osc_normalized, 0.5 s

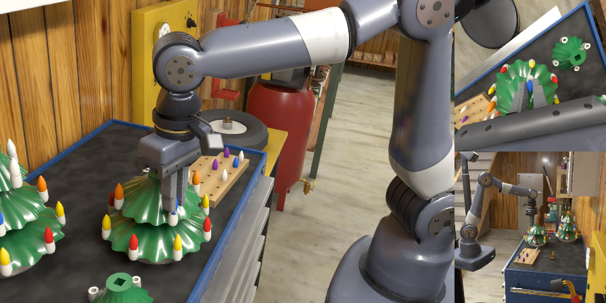R 413 284 136, 0 0 -100, 8 100 0, 12. Base. Camera 89 762 529, 40 -79 -46, -87 -49 9

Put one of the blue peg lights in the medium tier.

[-0.001, -0.003, -0.076, 0.000, 0.000, 0.000, 0.87, 0.000, 0.000, 0.000]
